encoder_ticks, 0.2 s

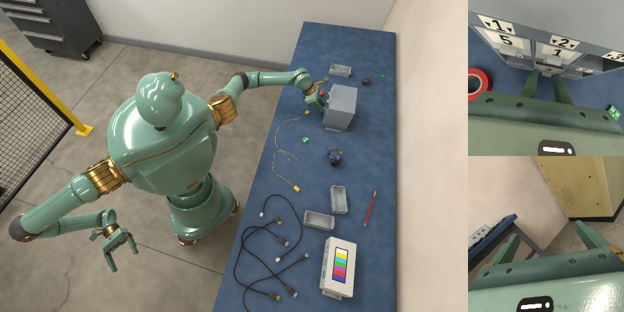R joints -27 80 -56 121 -60 -108 17, 258 -394 788, 100 -2 -7, -4 -93 -36, 110. L joints -47 40 76 96 -126 68 -27, 213 757 869, 53 38 -76, 59 -81 0, 30. Torso joints 238. Base. Camera 668 -60 1832, -44 26 -86, 58 81 -6
1737,2963,1412,3419,1364,820,2247,110,1518,2500,2908,3141,616,2823,1742,30,238,0,0,2048

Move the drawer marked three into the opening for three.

1737,2963,1411,3419,1364,820,2247,110,1518,2501,2908,3141,616,2823,1742,0,238,0,0,2048
